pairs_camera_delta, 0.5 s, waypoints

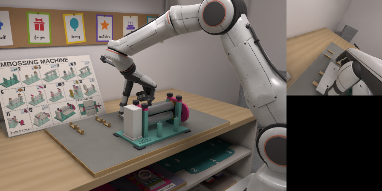R -29 49 1137, -8 93 35, 74 -18 64, 100, tips 21 -16 175, 21 148 176, 9 62 106, -14 57 93, -30 55 85. Base. Camera 415, 2 -96 -27

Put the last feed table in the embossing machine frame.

position x=+0 y=+28 z=+8 grip=+1 thumb thumb_x=-1 thumb_y=-1 thumb_z=+0 middle middle_x=+0 middle_y=+0 middle_z=+0 ring ring_x=+0 ring_y=+0 ring_z=+0 little little_x=+0 little_y=+0 little_z=+0 | base forward=+0 left=+0 turn_left=+0.0
